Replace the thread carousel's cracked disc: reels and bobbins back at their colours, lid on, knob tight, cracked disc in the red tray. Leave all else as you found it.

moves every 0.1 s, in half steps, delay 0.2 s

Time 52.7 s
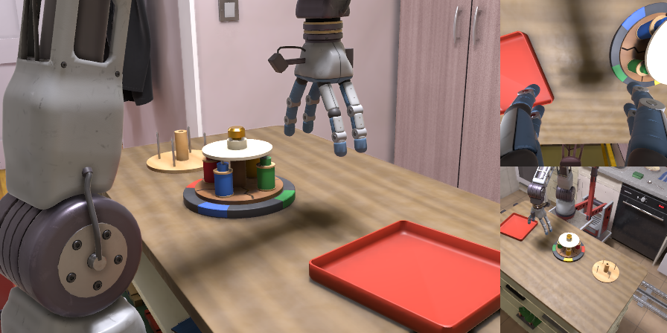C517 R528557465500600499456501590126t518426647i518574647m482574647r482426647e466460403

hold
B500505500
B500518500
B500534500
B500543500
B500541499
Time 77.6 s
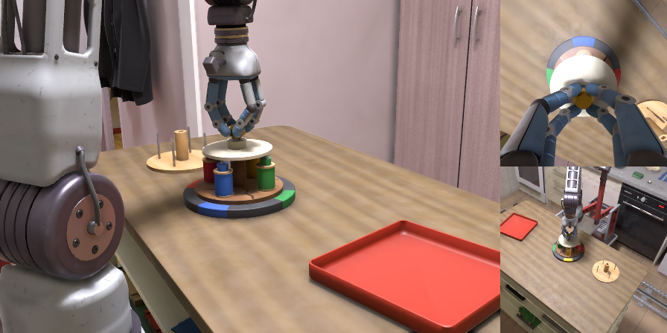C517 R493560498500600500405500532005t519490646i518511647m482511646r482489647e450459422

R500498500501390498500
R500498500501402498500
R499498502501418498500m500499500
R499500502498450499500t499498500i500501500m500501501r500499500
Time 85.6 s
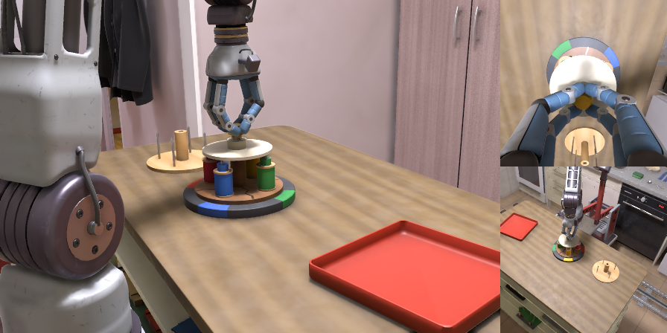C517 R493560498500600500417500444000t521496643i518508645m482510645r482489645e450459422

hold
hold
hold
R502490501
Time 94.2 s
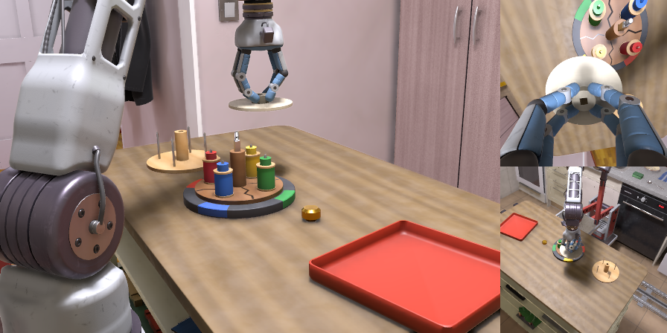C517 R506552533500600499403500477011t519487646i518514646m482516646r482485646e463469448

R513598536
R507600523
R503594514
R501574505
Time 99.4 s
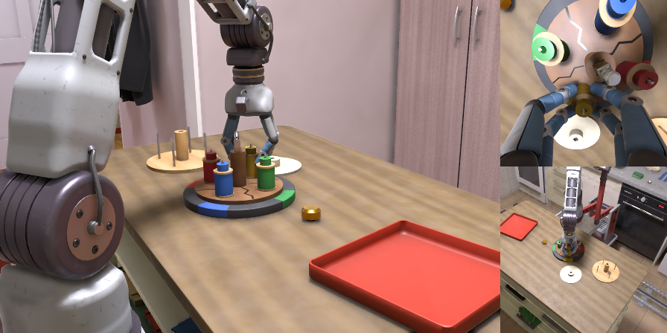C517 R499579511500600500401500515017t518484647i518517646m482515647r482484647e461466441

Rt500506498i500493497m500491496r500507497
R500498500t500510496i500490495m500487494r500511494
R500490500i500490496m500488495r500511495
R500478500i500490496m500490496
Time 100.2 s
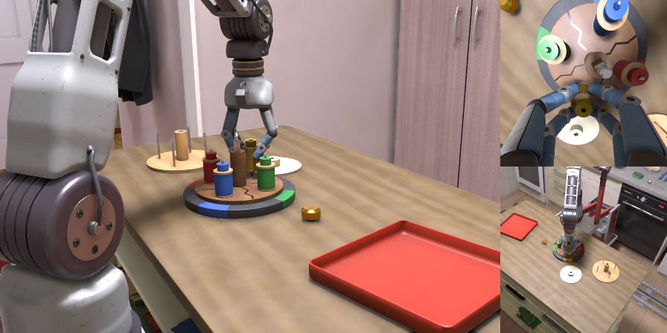C517 R499574511500600500401500515013t519487646i518515646m482511646r482489645e459465439

R495440509r500508497
R487452522t499509497
R472468546r500509497
R459480569
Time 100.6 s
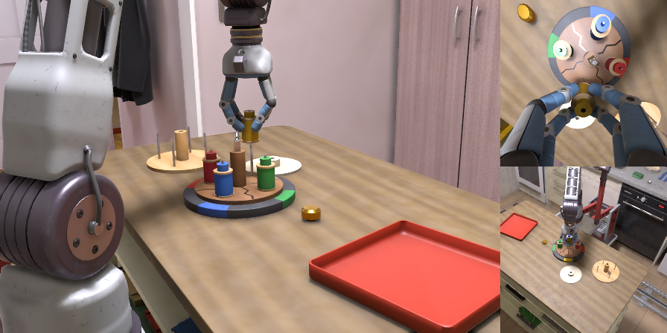C517 R499560512500600500401500515013t519486646i518515646m482511646r482489645e457463434

R452492583
R449498588
R448500590
R446500589
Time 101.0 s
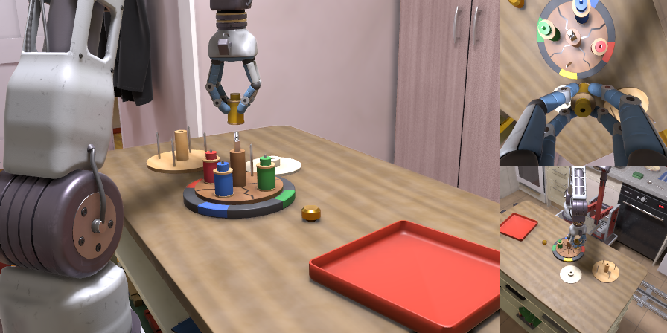C517 R491555525500600500401500515012t519487646i518515646m482511646r482489646e456465442

R446502589
R446500589
R448500590
R448502590
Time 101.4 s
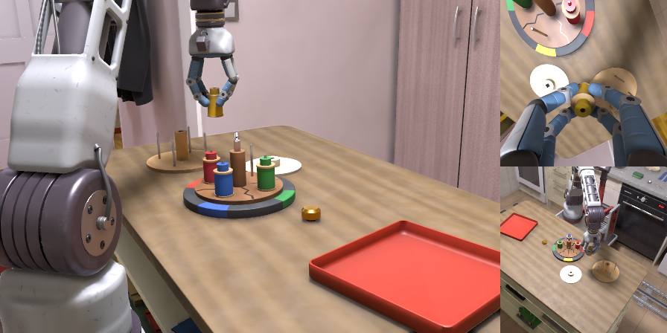C517 R481555543500600500401500515012t519487646i518515646m482511646r482489646e455472456

R449510588
R451518582502498501500
R464534564
R476544544
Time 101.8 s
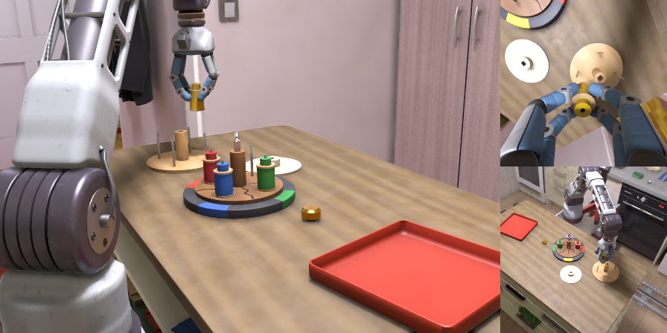C517 R470555562500600500401500515012t519487646i518515646m482511646r482489646e452483472

R486538524
R495526509t499510496i501488495m501491497r501508497
R500512500
hold
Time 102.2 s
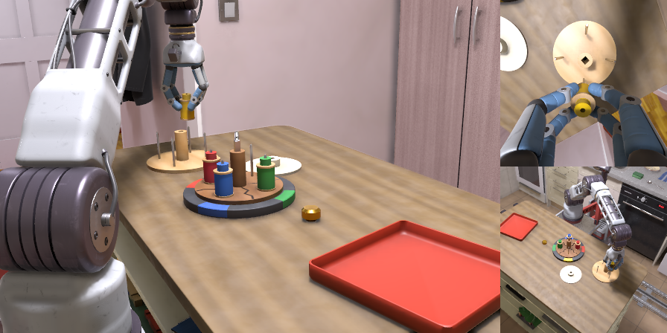C517 R462563575500600500401500515012t519487646i518515646m482511646r482489646e450492482

R500500500i501487495m501490497r501508497
Ri501487495m501490497r501508497
Ri501487495m501491496r501508497
Ri501487495m501491496r501508497
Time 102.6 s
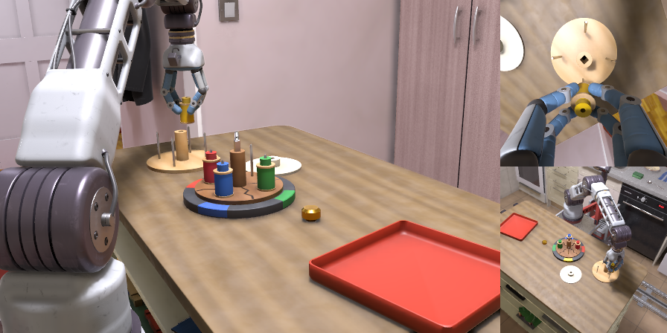C517 R462565575500600500401500515012t519487646i518515646m482511646r482489646e450492482

R500502500i501488495m501491496r501508497
R502506501i501488495m501491497r501508497
R503510502i501487495m502491497r501508497
R502510501i502487495m502491497r502508497
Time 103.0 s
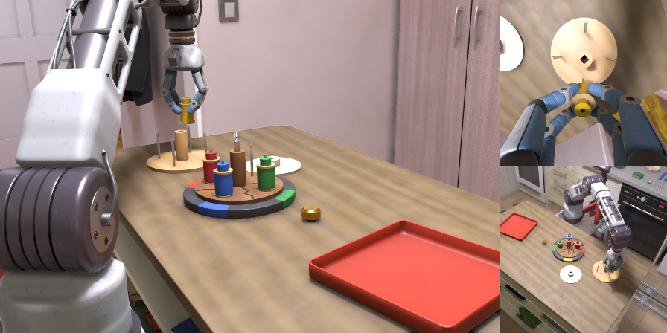C517 R462565575500600500401500515012t519487646i518515646m482510646r482489646e450492482

R500510500i502487495m502491496r502508497
R500514500i502487495m502491496r502508497
R500514500i502487495m502491496r502508497
Ri502487495m502491496r502508497
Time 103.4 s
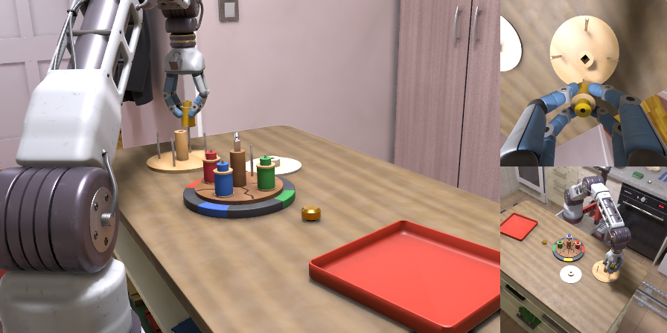C517 R463567576500600500401500515012t519487646i518515646m482511646r482489646e450492482

Ri502487495m502491497r502508497
Ri502487495m502491497r502508497
Ri502487495m502491497r502508497
R500504500t498510495i502487495m502491496r502508497
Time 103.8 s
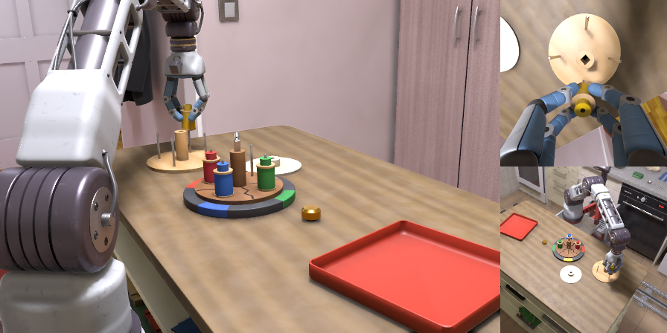C517 R463569576500600500401500515012t519487646i518515646m482510646r482489646e450493483

R500512500i502487495m502491496r502508497
R500526500i502487495m502491496r502508497
R500542500t499510496i502487495m502491496r502508497
R500550500i502487495m502490496r502508497
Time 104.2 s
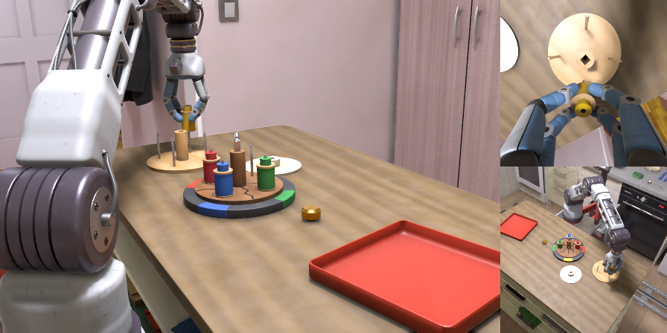C517 R463570576500600500401500515012t519487646i518515646m482511646r482489646e450493483

R500550500i502487495m502490496r502508497
R500540500i502487495m502491496r502508497
R500526500i502487495m502491496r502508497
R499512502t499505498i501494498m501495498r501504499
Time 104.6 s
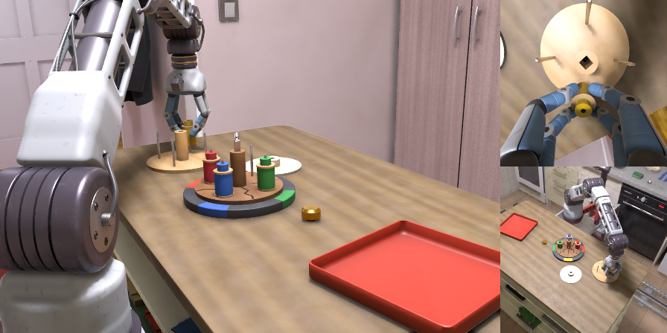C517 R463579575500600500401500515012t519487646i518515646m482511646r482489646e451495484

Rt500501500i500499500m500500501r500501500
R500500500t500499500i500501500m500501500r500499500
R501502498498502499500
Rt500499499i500500499m500501499r500499499
